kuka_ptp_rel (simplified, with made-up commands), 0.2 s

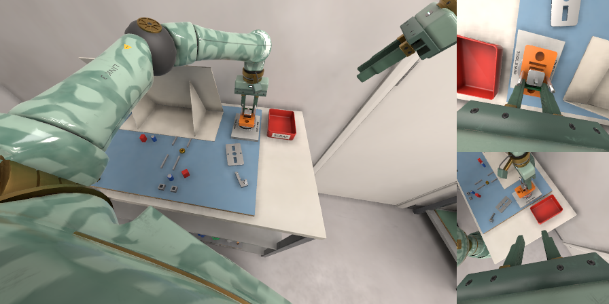R joints 118 11 -95 40 -85 106 -92, 632 -55 302, -1 50 -87, 100 1 0, 36. L joints 109 23 -115 57 137 -93 78, 632 224 94, -1 0 -100, -35 94 0, 31. Torso joints 288. Base. Head 30 52. Camera 151 38 467, 53 31 -79, 50 -86 0

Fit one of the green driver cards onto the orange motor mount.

L: PTP_REL {A1 -0.18, A2 -0.05, A3 -0.01, A4 0.09, A5 -0.20, A6 0.24, A7 0.05}
L: GRIP(21.4)
